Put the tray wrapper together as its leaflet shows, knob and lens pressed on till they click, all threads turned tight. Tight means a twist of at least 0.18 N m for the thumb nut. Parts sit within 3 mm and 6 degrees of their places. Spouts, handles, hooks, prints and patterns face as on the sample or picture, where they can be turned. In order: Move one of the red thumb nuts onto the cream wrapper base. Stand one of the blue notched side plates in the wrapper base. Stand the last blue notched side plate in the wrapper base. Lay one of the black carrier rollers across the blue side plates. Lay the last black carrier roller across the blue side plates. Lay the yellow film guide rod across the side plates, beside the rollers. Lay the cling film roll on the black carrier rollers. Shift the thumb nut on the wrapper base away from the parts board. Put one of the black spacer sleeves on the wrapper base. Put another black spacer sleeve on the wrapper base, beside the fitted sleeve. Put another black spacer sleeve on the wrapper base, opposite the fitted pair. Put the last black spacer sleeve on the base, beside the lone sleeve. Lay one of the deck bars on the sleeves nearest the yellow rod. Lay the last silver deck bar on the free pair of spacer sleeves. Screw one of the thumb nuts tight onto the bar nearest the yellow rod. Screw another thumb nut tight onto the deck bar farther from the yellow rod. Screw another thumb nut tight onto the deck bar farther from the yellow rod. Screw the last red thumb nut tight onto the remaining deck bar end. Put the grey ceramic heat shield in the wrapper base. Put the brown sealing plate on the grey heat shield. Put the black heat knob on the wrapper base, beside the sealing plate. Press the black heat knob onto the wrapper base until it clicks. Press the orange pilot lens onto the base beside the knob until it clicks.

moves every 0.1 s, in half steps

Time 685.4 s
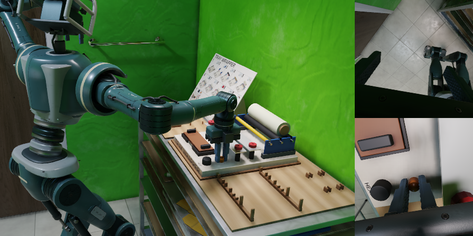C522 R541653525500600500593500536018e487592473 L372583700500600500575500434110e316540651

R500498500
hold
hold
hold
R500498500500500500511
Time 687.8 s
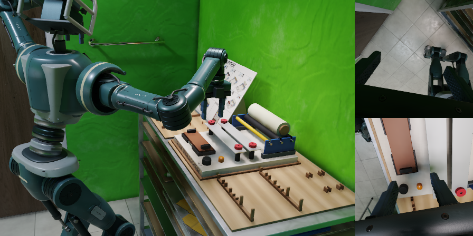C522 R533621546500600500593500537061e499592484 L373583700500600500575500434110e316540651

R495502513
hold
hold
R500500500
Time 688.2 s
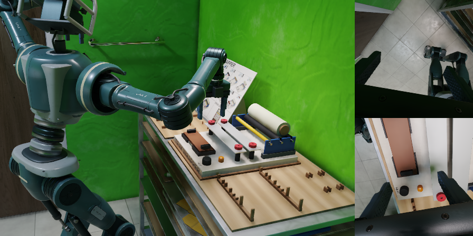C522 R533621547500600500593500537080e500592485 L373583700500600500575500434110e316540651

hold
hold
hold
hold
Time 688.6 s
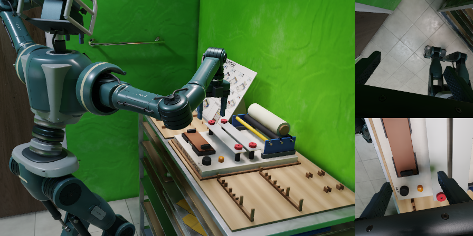C522 R533621547500600500593501537080e500592485 L373583700500600500575500434110e316540651

hold
hold
hold
hold
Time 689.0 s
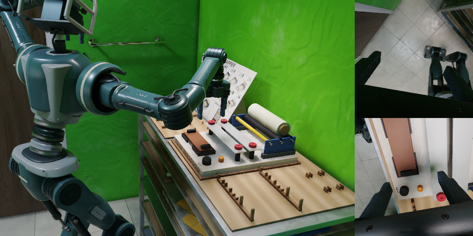C522 R533621547500600500593501537080e500592485 L373583700500600500575500434110e316540651

done
